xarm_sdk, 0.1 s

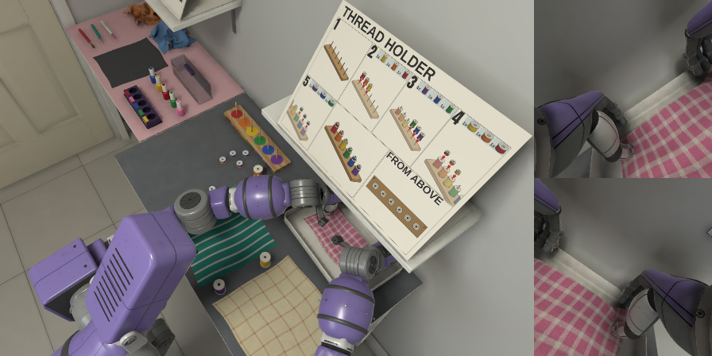R 793 -211 34, 15 -2 -99, 98 -9 15, 36, tips 15 21 124, 21 72 125, 4 72 125, -12 73 122. L 810 -22 34, 15 -2 -99, -98 9 -15, 36, tips 15 -21 124, 21 -72 125, 4 -72 125, -13 -73 122. Base. Camera 274 -368 1081, 34 45 -83, 79 -61 0
right.set_servo_cartesian([792.5, -210.7, 34.1, 171.2, 0.1, 84.6])
right.set_gripper_position(321)
right.move_thumb(14.7, 21.0, 123.9)
right.move_index(21.1, 72.2, 125.2)
right.move_middle(3.9, 72.5, 125.1)
right.move_ring(-12.2, 73.1, 122.1)
left.set_servo_cartesian([810.4, -22.1, 34.3, -171.3, -0.3, -95.5])
left.set_gripper_position(322)
left.move_thumb(15.1, -20.9, 123.8)
left.move_index(21.3, -72.3, 125.1)
left.move_middle(3.6, -72.3, 125.2)
left.move_ring(-12.5, -73.0, 122.1)
base.move(0.0, 0.0, 0.0)

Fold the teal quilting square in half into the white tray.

right.set_servo_cartesian([792.3, -210.2, 47.3, 170.2, 0.2, 84.6])
right.set_gripper_position(336)
right.move_thumb(14.8, 20.6, 123.9)
right.move_index(21.1, 73.3, 125.2)
right.move_middle(3.9, 74.0, 125.0)
right.move_ring(-12.2, 74.3, 122.0)
left.set_servo_cartesian([810.1, -22.1, 47.9, -170.2, -0.3, -95.5])
left.set_gripper_position(341)
left.move_thumb(15.2, -20.4, 123.8)
left.move_index(21.3, -73.9, 125.1)
left.move_middle(3.6, -73.9, 125.2)
left.move_ring(-12.5, -74.2, 122.1)
